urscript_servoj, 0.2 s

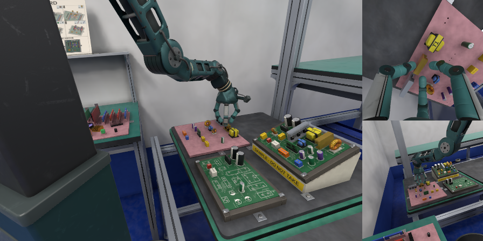R joints 17 23 59 -28 -51 -135, 523 -179 6, 0 0 -100, -63 78 0, 34, tips 0 -25 152, 22 13 153, -22 13 152. Torso joints 828. Base. Camera -208 -304 334, 83 40 -40, 41 -91 -6
servoj([0.3002, 0.3974, 1.0340, -0.4820, -0.8859, -2.3486])
rq_move(197)
set_thumb([0.000, -0.025, 0.152])
set_index([0.022, 0.013, 0.153])
set_middle([-0.022, 0.013, 0.152])
set_torso([0.828])
set_base([0.000, 0.000, 0.0000])

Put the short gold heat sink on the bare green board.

servoj([0.2985, 0.4113, 0.9775, -0.5050, -0.8510, -2.3119])
set_thumb([0.000, -0.024, 0.152])
set_base([0.000, 0.000, 0.0006])
